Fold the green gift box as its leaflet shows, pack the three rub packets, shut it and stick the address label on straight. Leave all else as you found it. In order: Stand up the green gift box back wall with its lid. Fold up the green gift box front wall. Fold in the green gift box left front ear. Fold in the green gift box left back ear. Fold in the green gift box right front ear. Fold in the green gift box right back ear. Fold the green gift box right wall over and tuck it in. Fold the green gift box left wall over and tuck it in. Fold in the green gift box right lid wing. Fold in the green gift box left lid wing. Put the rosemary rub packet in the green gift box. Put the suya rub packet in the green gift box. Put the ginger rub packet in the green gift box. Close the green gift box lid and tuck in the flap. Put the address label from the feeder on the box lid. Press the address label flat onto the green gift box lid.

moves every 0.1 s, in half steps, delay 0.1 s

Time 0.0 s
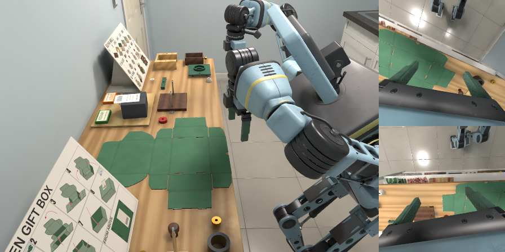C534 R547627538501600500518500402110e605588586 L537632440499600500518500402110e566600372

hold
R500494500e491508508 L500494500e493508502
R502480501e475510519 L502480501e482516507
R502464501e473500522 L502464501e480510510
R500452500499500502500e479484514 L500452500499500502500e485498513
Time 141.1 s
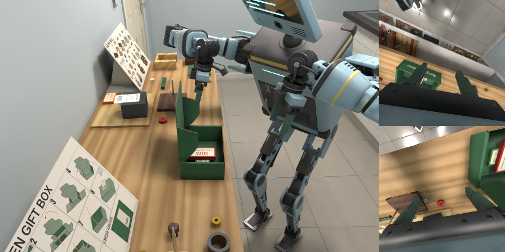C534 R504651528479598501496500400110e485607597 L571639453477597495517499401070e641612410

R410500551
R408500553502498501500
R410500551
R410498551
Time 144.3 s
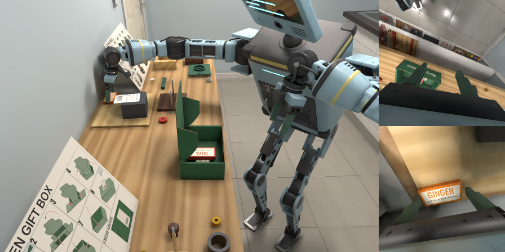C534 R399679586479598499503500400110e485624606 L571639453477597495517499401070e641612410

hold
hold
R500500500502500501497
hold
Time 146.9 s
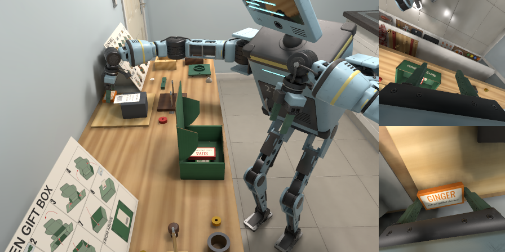C534 R399677587479598500502500400098e485623607 L571639453477597495517499401070e641612410

R502394501
R504398498
R527418485
R552440469
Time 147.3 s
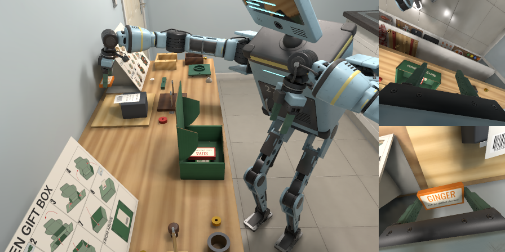C534 R400655586479598499503500400098e485614604 L571639453477597495517499401070e640612410

R569468463498500499500
R580492456e522508560
R586504451e522506553
R592506447498502499500
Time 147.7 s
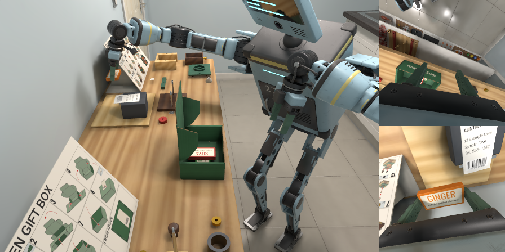C534 R414646579479598500503500400098e489613616 L571639453477597495517499401070e641611410

R593508445
R593506445
R594508447500502497500
R594508447
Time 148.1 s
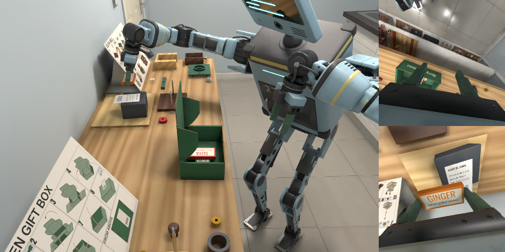C534 R434647567478598500502500400098e493615623 L571639453477597495517499401070e640612410

R593508445498502499500
R596508445
R596506445e496490489
R596506445500502497500
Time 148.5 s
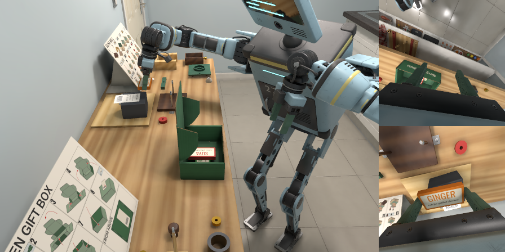C534 R454648556478598500500500400098e493616624 L571639453477597495517499401070e640612410

R594506447
R594510447498502496500
R593508445
R594506447e482480448 L500500500
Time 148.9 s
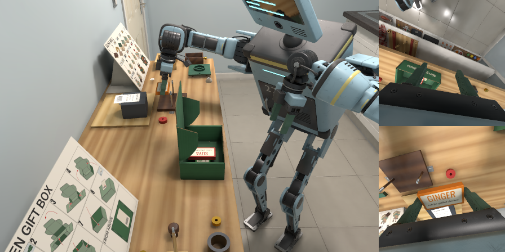C534 R474649545479598501498500400098e490614619 L571639453477597495517499401070e641612410

R594506447500502497500e483472441
R594504447
R593504448
R593506448
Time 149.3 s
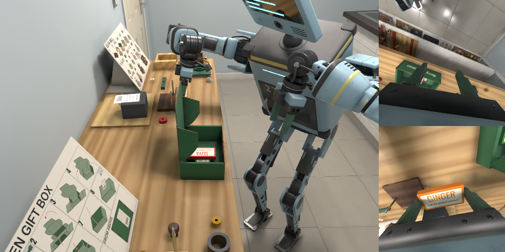C534 R495650533479598501497500400098e486609606 L571639453477597495517499401070e641612410

R593506448500502497500
R592506447e500470399
R583506438500502500500e506470391
R574506428500502500500e513474389
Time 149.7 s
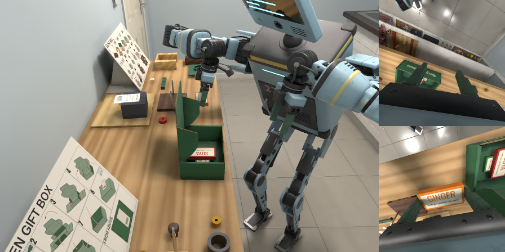C534 R515651522479598501496500400098e484603585 L571639453477597495517499401070e641611410

R553510415500502497500
R528512405498502499500
R504514400500502500500
R488514397500502500500
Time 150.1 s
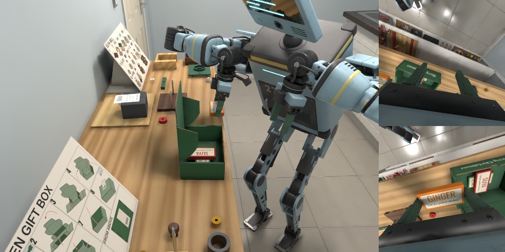C534 R526653504479598502494500400098e488600561 L571639453477597495517499401070e641612410

R477514399
R469516400
R462516402e526514444
R458516407e529510446
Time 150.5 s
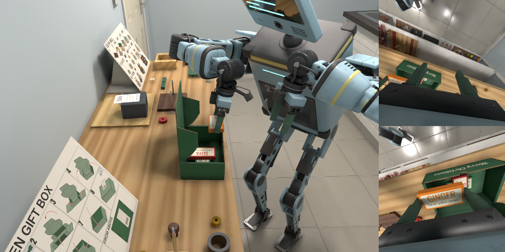C534 R523657481480598503493501400098e494603545 L571639453477597495517499401070e641611410

R468510437
hold
hold
hold
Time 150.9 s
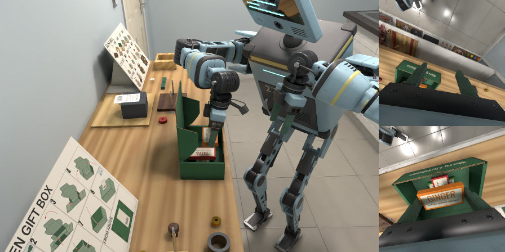C534 R517659468480598502493501400098e498605537 L571639453477597495517499401070e641612410

R497500500499500502500
R498500499
R492506501
R473524502
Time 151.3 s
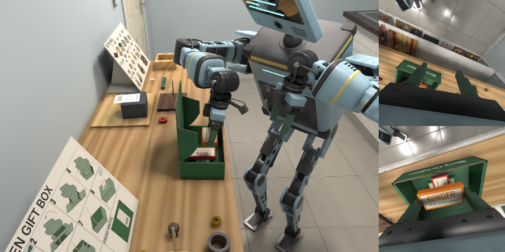C534 R517659468479598502493500400098e498605537 L571639453477597495517499401070e641612410

R465544503
R473556502
R487556500
R497542500
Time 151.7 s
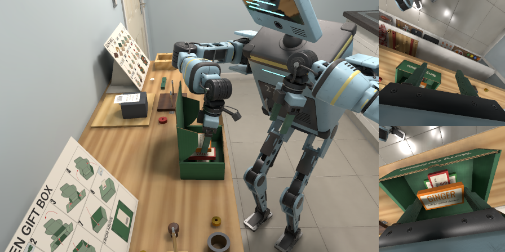C534 R511668468480598502493500400098e496610539 L571639453477597495517499401070e641612410

R500526500499502502512
R500512500
R502504501500500500500
hold
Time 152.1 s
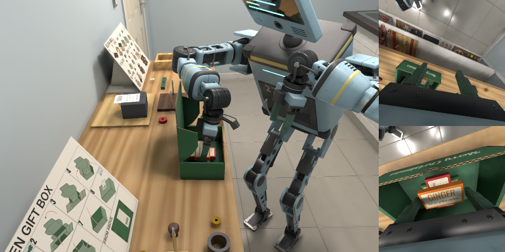C534 R511674468479598502492500400110e495614539 L571639453477597495517499401070e641612410

R500492500
R500474500
R504458498e504472501
R514452498
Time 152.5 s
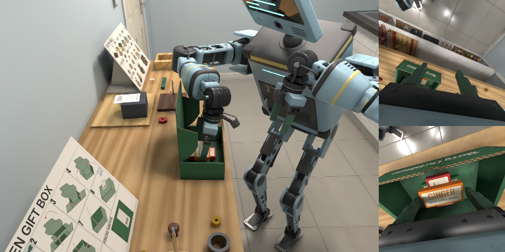C534 R511672468479598502492500400110e495612539 L571639453477597495517499401070e641612410

R524450498
R527450498
R527452514500496500497
R531460544500484500500
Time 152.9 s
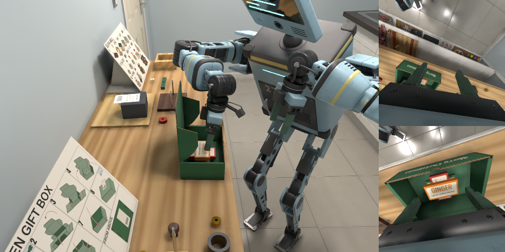C534 R515661468479598502492500400110e497606538 L571639453477597495517499401070e641612410

R534468574502476501497e478472551
R535468585502474501500
R537470587502474501497
R536470584503472500500
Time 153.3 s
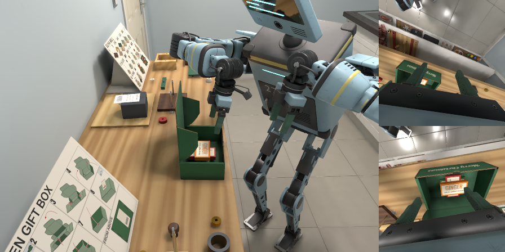C534 R522653482478598498508500400104e494601547 L571639453477597495517499401070e641612410

R536470584503472500497
R536468584502474501500
R536470584502474501497e492474552
R538470585502472501500
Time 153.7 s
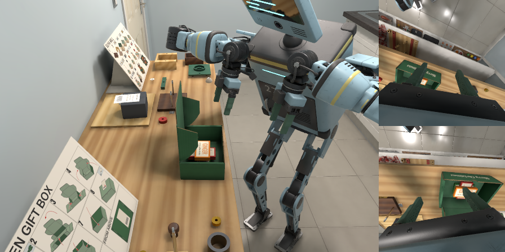C534 R530646500478597494528500404098e490597559 L571639453477597495517499401070e641612410

R530474572503476500497
R515486539503488500500
R504496511501498498497
hold
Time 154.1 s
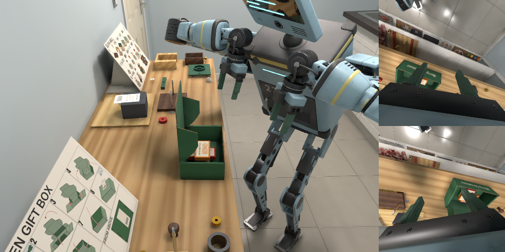C534 R536641514478597491543501410092e489593568 L571639453477597495517499401070e641611410

R500502497500500500497
R500500500
R500500500500500500497
R500500500
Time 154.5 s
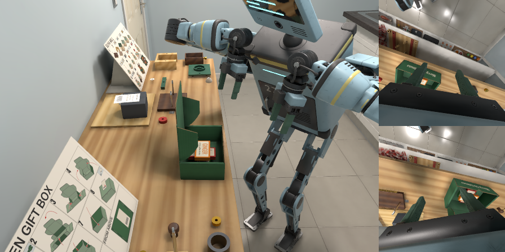C534 R536641514479597491543501410086e489593568 L571639453477597495517499401070e641611410

R500500500500500500497
R500500500
R500500500500500500497
hold
